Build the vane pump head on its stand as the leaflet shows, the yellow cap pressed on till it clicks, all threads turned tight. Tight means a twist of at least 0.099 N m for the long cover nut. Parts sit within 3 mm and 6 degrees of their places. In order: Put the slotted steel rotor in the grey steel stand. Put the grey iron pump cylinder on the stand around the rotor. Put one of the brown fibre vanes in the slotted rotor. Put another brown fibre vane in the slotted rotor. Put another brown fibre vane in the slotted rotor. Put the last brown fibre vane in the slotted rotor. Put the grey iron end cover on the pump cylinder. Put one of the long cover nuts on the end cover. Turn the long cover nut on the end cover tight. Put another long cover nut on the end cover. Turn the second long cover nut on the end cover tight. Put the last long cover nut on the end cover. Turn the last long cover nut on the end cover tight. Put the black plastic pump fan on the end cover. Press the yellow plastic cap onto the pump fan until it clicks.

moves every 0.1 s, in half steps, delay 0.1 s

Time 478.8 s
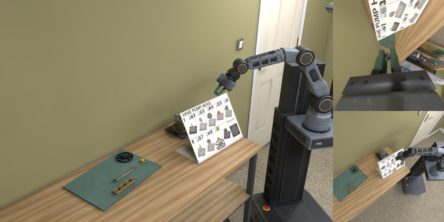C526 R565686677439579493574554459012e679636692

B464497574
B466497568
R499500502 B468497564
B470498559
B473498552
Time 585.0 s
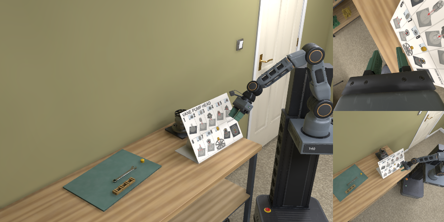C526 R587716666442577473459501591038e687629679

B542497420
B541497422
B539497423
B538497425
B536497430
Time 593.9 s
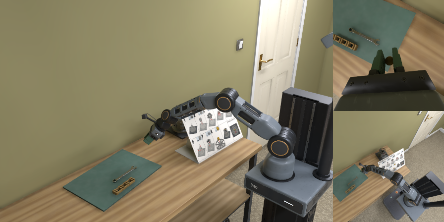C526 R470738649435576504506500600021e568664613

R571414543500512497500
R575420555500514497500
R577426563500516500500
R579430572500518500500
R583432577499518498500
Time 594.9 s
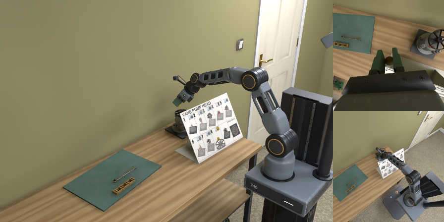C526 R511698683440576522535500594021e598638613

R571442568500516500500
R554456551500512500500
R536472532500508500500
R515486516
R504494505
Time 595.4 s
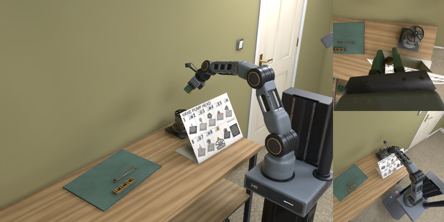C526 R526686697442576529545500589021e605636615

hold
hold
B499500499
B492500494
B479500485
R504500505 B465501474
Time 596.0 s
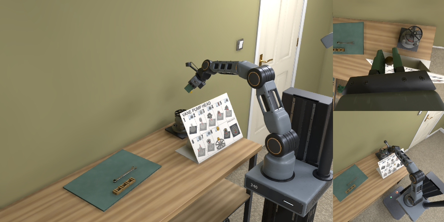C526 R527686698443576529546500589021e606636616

R505500506 B453501465
B445502460
R504500502 B441502458
B443502458
B448502463
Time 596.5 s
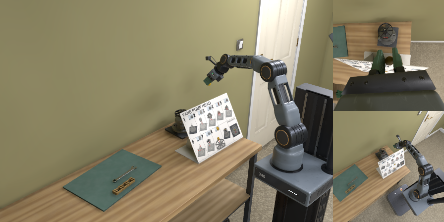C526 R561686730447576536557500582021e628636637

B457501469
R497500497 B470501479
R495500496501502498500 B485500490
B495500500
B496500508
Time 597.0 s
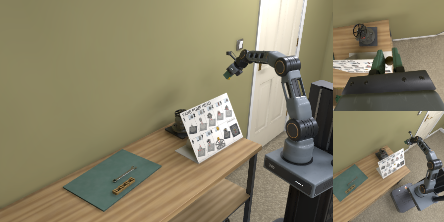C526 R590686750451576542565500576021e646636651

B493500515
B488500521
R498498499 B485500527
R498498499500498500500 B481500533
R498500499 B478499540
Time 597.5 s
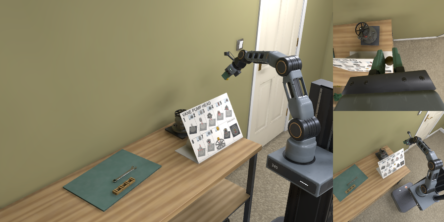C526 R586686747449576539561500580021e649636652

B474499546
B471499550
B468499555
B465498561
B462498566
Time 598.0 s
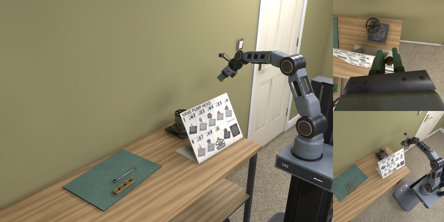C526 R576686737442576528543500590021e657636657

B460497569
R500500500 B458497573
R497500499 B456497576
B454497578
R500500500 B453496581
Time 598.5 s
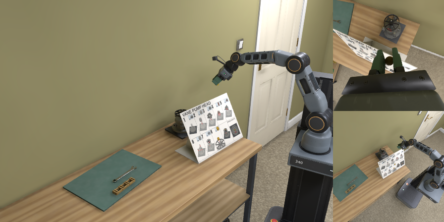C526 R567686723437576513520499598021e664636664

B452496584
B451496584
B451496584
B451496585
B450496584
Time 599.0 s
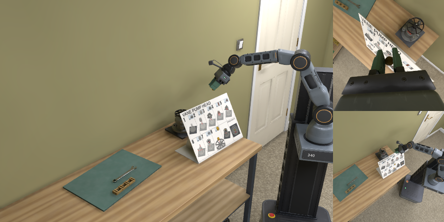C526 R561686702436576493489500599021e672636676

B450496583
B451496583
B453496582
B454496579
B455496575
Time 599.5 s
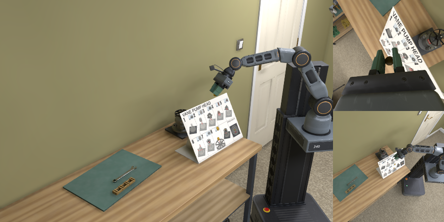C526 R562686678442576471455500589021e675636693

B457496572
B459496569
B461497564
B464497559
B467497555
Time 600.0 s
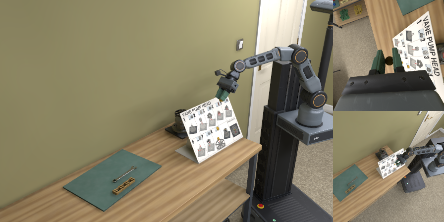C526 R568686662451576458435500576021e674636703

B470497552
R500500500 B473498545
B476498538
B479498532
R500500500 B483498527
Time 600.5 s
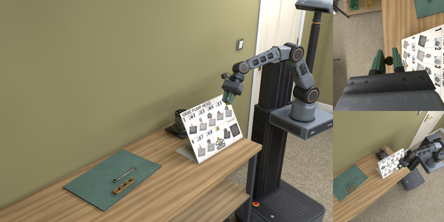C526 R575686651460576450422500562021e671636711

B487499521
B490499515
R499500501 B494499510
B497499505
B493499502
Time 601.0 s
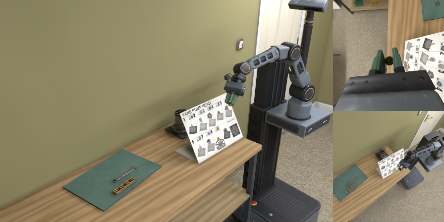C526 R577686648464576447417500556021e669636715

B482499502
B469499498
B458500491
B448500488
B441501488
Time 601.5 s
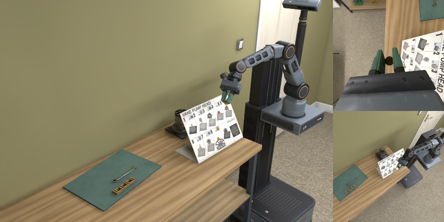C526 R571686655464576446416499555021e662636724

B437501489
B437501489
B439501491
B444502491
B451502493
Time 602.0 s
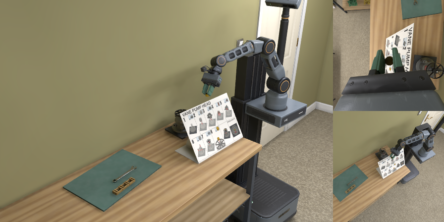C526 R549686682464576447417500556021e641636750

B462502495
B474502498
B487502499
hold
hold
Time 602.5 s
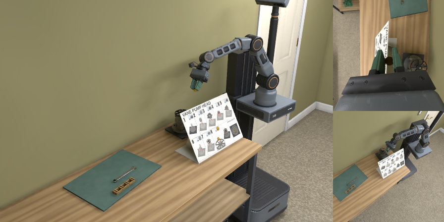C526 R536686699463576447418500557021e629636764

hold
hold
hold
hold
hold
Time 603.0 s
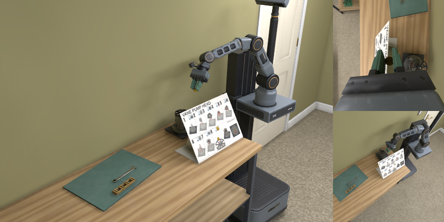C526 R536686698463576447418500557021e629636764

hold
R500484503 B500500500
R498474509500502500500
R493490526500506500500
R486520544500508500500
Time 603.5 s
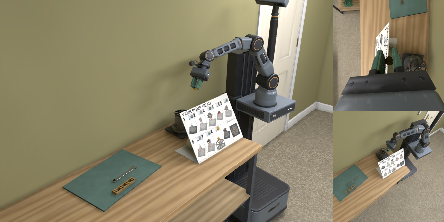C526 R536683699462576448419500558021e630636765

R479556567500512500500
R472582583500516500500
R470596592500518500500
R471600593501518499500
R473602594501518499500
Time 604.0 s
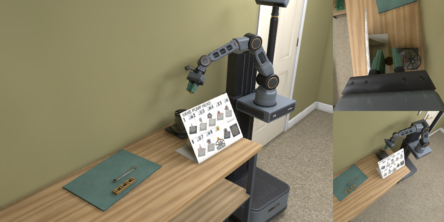C526 R530699717457576452426500567021e628636769

R473600594500518500500
R474598587500516500500
R477594574503514500500
R486576547503510500500
R495554520
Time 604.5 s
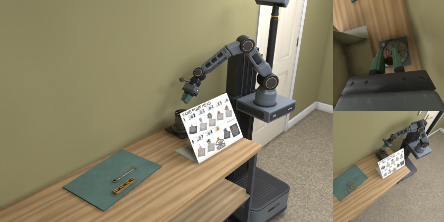C526 R523725741450577459437500577021e618641774

R499528504
hold
hold
hold
hold
hold
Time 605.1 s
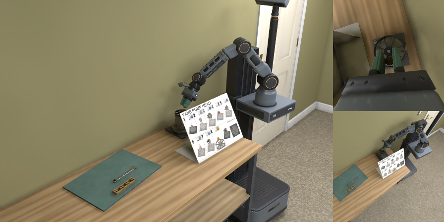C526 R522733743450577461438500579021e615644774

hold
R491502492
R482504484
R479506481
R481504482499500501500
R488502489
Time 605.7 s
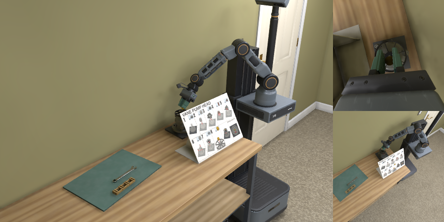C526 R519734740450577461438500579021e613646773

hold
hold
hold
R500502500
R500508500
R500512500
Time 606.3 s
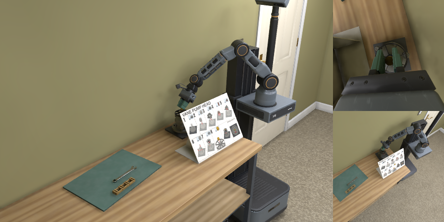C526 R518734739449576460438500579021e611647772

R500512500
R500510500
R501514499
R501512499
R501510499
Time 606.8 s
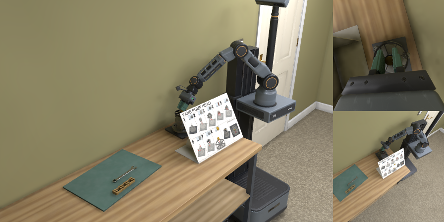C526 R518738740449576460438500579021e610648772

R500512500
R500518500
R501522499500500497500
R501526499
R499500499500500500500
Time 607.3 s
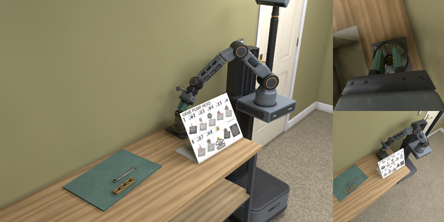C526 R518738740449576460438500579021e609649772

hold
hold
hold
hold
R499492499
R499490499
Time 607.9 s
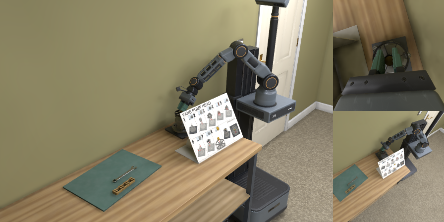C526 R518738740449576460438500579021e610649772

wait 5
R500500500500500500500
hold
hold
hold
hold
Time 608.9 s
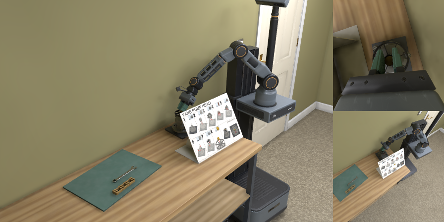C526 R518738740449576460439500579021e609649772

hold
hold
hold
R500500500500500500511
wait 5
R500474500
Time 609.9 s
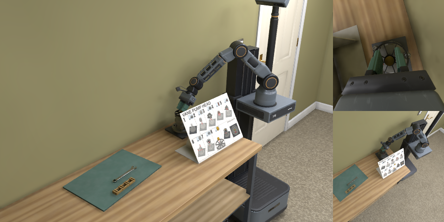C526 R518738740449576460439500579032e609649772

R500448500501500501500
R507428501
R520424505500500500518
R550432514
R577448522
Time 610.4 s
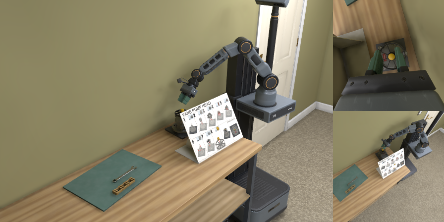C526 R521723741448576460439499579032e616642774

R593458526
R593464526
R573472521
R547484514
R521494506
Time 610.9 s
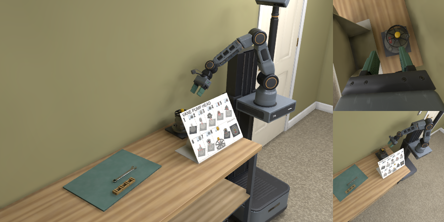C526 R543713747448576460439499579050e638630778

hold
R501500501
hold
hold
hold
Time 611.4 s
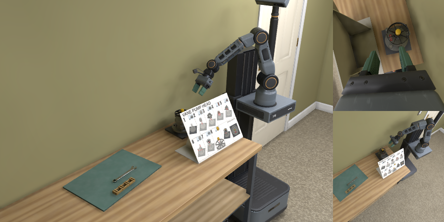C526 R544712747449576460439500579050e641629779

hold
hold
hold
hold
hold
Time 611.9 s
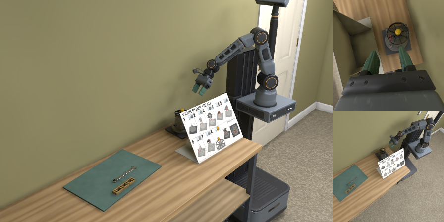C526 R544712747449576460439500579050e641629779

done
